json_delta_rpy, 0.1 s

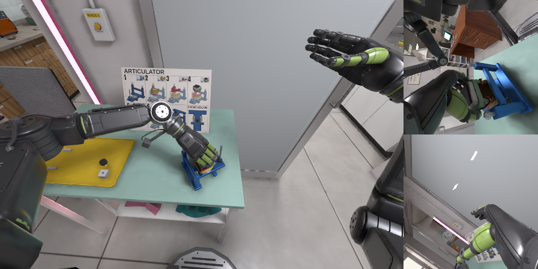R 472 -229 461, 10 99 10, 99 -11 12, 96, tips 15 -12 123, 21 106 124, 4 106 125, -13 107 122, -28 104 102. L 440 20 97, 32 -42 -85, 79 61 -1, 66, tips 14 -8 124, 20 -89 125, 3 -88 126, -12 -82 122, -27 -83 109. Base. Camera 102 3 570, 69 5 -73, 7 -100 0

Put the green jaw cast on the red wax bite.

{"right": {"position": {"x": 0.5, "y": 0.1, "z": -0.2}}, "left": {"position": {"x": 0.2, "y": 0.1, "z": 0.4}, "grip": 0.73, "thumb": {"thumb_x": -0.2, "thumb_y": 2.8, "thumb_z": 0.0}, "index": {"index_x": 0.0, "index_y": -2.6, "index_z": -0.5}, "middle": {"middle_x": 0.0, "middle_y": -2.5, "middle_z": -0.3}, "ring": {"ring_x": 0.0, "ring_y": -2.6, "ring_z": 0.0}, "little": {"little_x": 0.0, "little_y": -2.9, "little_z": -0.1}}}
